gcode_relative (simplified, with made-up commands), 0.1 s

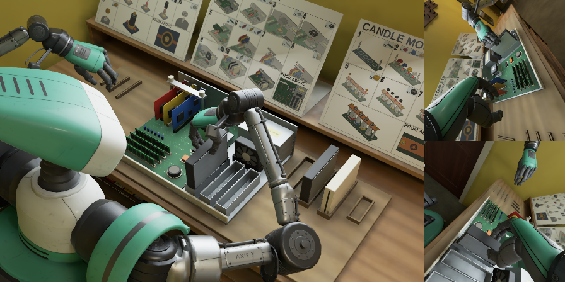R 450 -41 146, 5 0 -100, -1 100 0, 20, tips 15 30 123, 23 65 125, 6 65 125, -10 43 56, -22 42 51. L 428 308 204, 36 9 -93, -36 93 -5, 30, tips 14 -24 124, 24 -69 125, 7 -70 125, -10 -40 66, -21 -39 60. Base. Camera -281 -623 1026, 58 45 -68, 61 -79 0

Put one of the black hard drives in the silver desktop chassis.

T1 G91 G1 X0.6 Y0.2 Z-2.9 A0.0 B0.4 C0.1 S5.8
T2 G91 G1 X0.0 Y0.0 Z0.0 A0.0 B0.0 C0.0 S30.3
